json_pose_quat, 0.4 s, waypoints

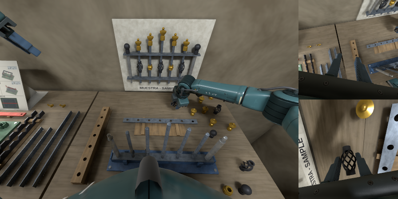R 598 -163 65, 33 2 -94, -93 -18 -32, 37. L 488 375 422, 39 -19 -90, -44 -90 0, 33. Base. Head 0 43. Camera 112 0 561, 73 0 -69, 0 -100 0
{"right": {"position": [0.598, -0.163, 0.065], "rotation": [0.112, -0.759, 0.630, -0.122], "gripper": 0.037}, "left": {"position": [0.488, 0.375, 0.422], "rotation": [0.049, 0.949, -0.223, 0.217], "gripper": 0.033}, "base": [0.000, 0.000, 0.000], "head": [-0.002, 0.755]}

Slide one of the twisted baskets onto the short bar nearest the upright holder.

{"right": {"position": [0.600, -0.164, 0.067], "rotation": [0.192, -0.681, 0.705, -0.052], "gripper": 0.027}}
